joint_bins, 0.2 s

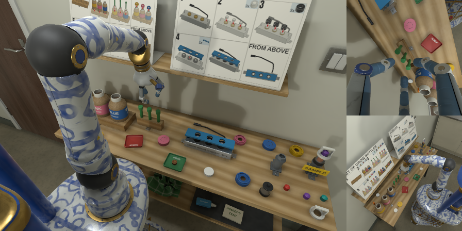R joints -11 -3 -6 117 -2 54 -114, 440 25 249, 21 -1 -98, -49 87 -11, 44, tips 0 -30 147, 25 15 147, -26 15 147. Torso joints 513. Base. Camera -171 -318 747, 70 27 -66, 36 -93 0

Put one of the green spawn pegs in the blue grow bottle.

129 136 127 129 129 120 126 79 128 128 128 128 128 128 128 128 128 128 128 128 128
